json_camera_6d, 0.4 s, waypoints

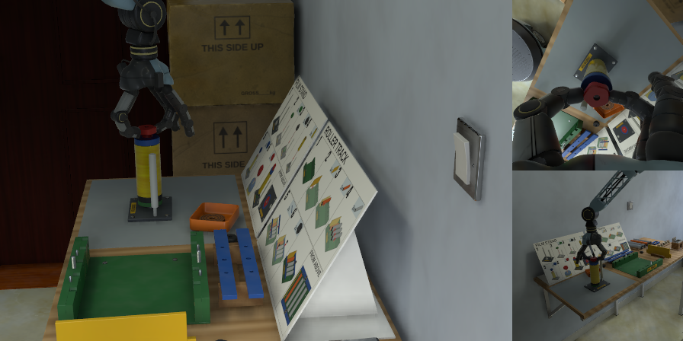R -248 -85 1954, 1 95 32, 78 -21 60, 37, tips 0 -32 158, 30 95 176, 0 27 160, -30 95 176. Camera 723, -1 -95 -32
{"arm": {"position": [-0.248, -0.085, 1.954], "rotation": [-0.631, -0.247, 0.735, 0.776, -0.208, 0.596], "gripper": 0.037, "thumb": [0.000, -0.032, 0.158], "index": [0.030, 0.095, 0.176], "middle": [0.000, 0.027, 0.160], "ring": [-0.030, 0.095, 0.176]}}

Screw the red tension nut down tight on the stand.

{"arm": {"position": [-0.253, -0.086, 1.954], "rotation": [0.083, -0.323, 0.943, 0.996, 0.017, -0.082], "gripper": 0.021, "thumb": [0.000, -0.020, 0.152], "index": [0.030, 0.095, 0.176], "middle": [0.000, 0.005, 0.149], "ring": [-0.030, 0.094, 0.177]}}
